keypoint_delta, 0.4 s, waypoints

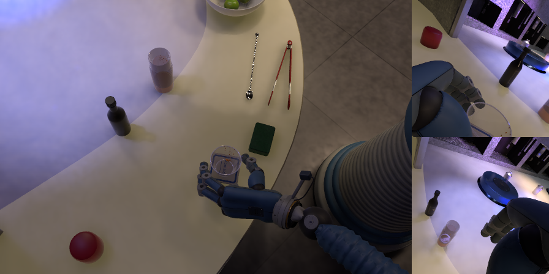R 155 670 766, 0 100 0, -100 0 3, 154, tips 26 -17 196, 37 167 199, 7 168 200, -22 168 194. L 72 1067 378, -26 53 81, 95 0 30, 100, tips 26 -11 198, 42 -138 200, 11 -137 200, -19 -65 105. Camera 1115, 1 91 41, 100 -1 0

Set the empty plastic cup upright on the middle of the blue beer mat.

R500500500500500500500500500 L515475454503500501495500498t500500500i500499500m499499500r500500501
